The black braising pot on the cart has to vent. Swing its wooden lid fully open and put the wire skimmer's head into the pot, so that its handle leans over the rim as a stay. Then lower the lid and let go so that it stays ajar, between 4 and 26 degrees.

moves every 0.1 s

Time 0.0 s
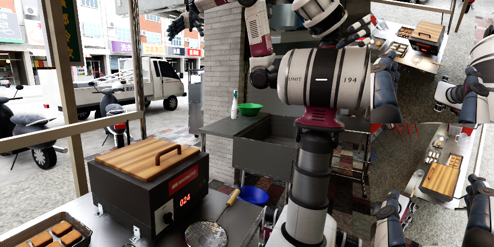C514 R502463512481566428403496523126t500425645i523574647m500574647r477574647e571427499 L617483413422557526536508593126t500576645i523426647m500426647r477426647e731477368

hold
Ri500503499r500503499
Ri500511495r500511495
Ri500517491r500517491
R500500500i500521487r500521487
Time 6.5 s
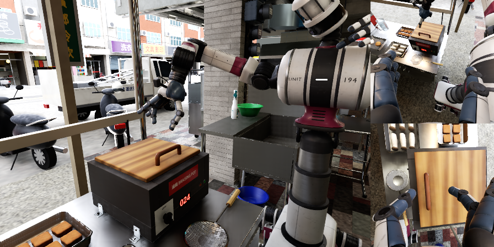C514 R481547434466590474420488559061t500460645i523602630m500538647r477602630e513480526 L617483413422557526536508593126t500576645i523426647m500426647r477426647e731477368

R509534503495498511500t500505500m500495500
R510536502494498512500t500505500m500495500
R509536502494498512500t500505500m500495500
R505534500495498509500t500505500m500495500
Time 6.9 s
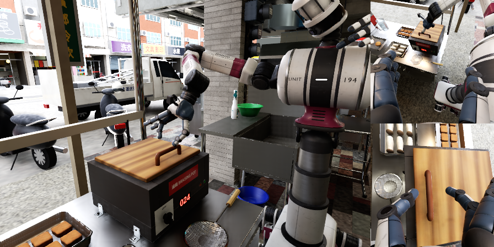C514 R485562435453581466422479558050t500465645i523602630m500533647r477602630e511486529 L617483413422557526536508593126t500576645i523426647m500426647r477426647e731477368

R500530497497499507500t500506500m500495500
R496523495498499504500t500506500m500495500
R495517495499499502500t500506500m500495500
R494511497t500506500m500495500
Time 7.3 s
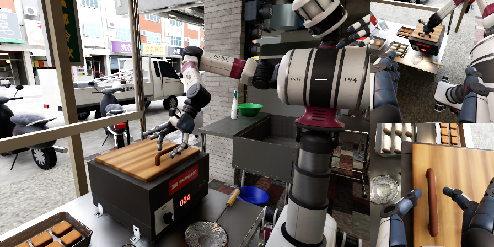C514 R483572433449578464422476558039t500471645i523602630m500527647r477602630e509489525 L617483413422557526536508593126t500576645i523426647m500426647r477426647e731477368

R496507497t500506500m500495500
R498503498t500506500m500495500
Rt500506500m500495500
Rt500506500m500495500
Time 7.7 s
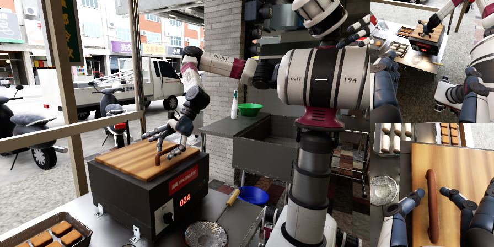C514 R482573432449578464422476558026t500477645i523602630m500522647r477602630e509489523 L617483413422557526536508593126t500576645i523426647m500426647r477426647e731477368

Rt500506500m500495500
Rt500506500m500495500
Rt500506500m500495500
Rt500506500m500495500
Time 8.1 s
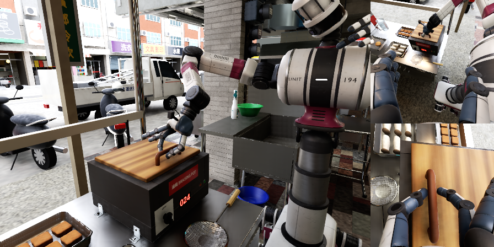C514 R482573432449578464422476558014t500484645i523602630m500516647r477602630e509489523 L617483413422557526536508593126t500576645i523426647m500426647r477426647e731477368

Rt500505500m500495500
Rt500501500m500495500
Rt500505498m500494498
Rt500509496i500496503m500490495r500496503
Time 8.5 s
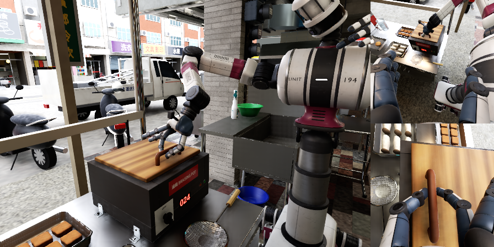C514 R482573432449578464422476558008t500486645i523602630m500512646r477602630e509489523 L617483413422557526536508593126t500576645i523426647m500426647r477426647e731477368

Rt500505497i500493506m500496497r500493506
Rt500507498m500494498
R499494500499500500500t500508497i500494505m500492497r500494505
R498484501498500498500t500510497i500494505m500489496r500494505
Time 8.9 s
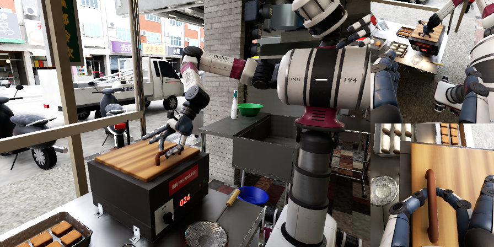C514 R482572432449578463422477558007t500486645i523595636m500510646r477595636e509490524 L617483413422557526536508593126t500576645i523426647m500426647r477426647e731477368

R495472503497500497500t500511495i500494504m500489495r500494504e505500522
R492461506496500495500m500489495e507503529
R486453509495500494500t500512495i500497502r500497502
R481448513494500492500i500495503m500489495r500495503
